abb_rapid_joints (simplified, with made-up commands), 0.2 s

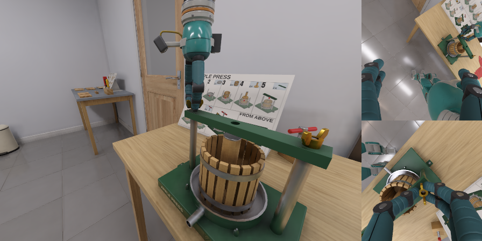R joints 101 31 -74 77 96 -92 62, 491 -3 211, 0 0 -100, 100 9 0, 6, tips 0 -12 145, 12 10 145, -12 12 146. L joints 89 133 -45 109 -40 95 -68, 250 413 485, 37 -30 -88, 3 -94 33, 126, tips 0 75 145, 12 -74 147, -12 -74 147. Torso joints 484. Base. Head 4 21. Camera 201 7 279, 93 7 -36, 8 -100 0
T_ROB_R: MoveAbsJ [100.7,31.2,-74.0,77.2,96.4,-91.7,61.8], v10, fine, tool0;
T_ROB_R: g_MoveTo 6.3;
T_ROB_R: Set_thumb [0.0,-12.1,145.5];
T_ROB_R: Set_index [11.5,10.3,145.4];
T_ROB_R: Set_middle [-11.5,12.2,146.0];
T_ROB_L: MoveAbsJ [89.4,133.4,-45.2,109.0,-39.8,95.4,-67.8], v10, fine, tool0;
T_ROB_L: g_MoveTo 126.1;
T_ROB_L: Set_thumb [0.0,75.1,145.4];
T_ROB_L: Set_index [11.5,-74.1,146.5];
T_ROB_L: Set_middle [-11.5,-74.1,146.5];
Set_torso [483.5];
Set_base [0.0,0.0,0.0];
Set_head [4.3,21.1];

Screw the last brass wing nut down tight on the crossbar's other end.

T_ROB_R: MoveAbsJ [100.9,31.0,-74.1,77.1,96.0,-91.4,61.5], v20, fine, tool0;
T_ROB_R: g_MoveTo 8.1;
T_ROB_R: Set_thumb [0.0,-13.7,145.5];
T_ROB_R: Set_index [11.5,11.9,145.4];
T_ROB_R: Set_middle [-11.5,13.8,146.0];
T_ROB_L: MoveAbsJ [89.5,133.4,-45.2,109.0,-39.8,95.4,-67.8], v10, fine, tool0;
Set_base [-0.1,-0.1,0.0];
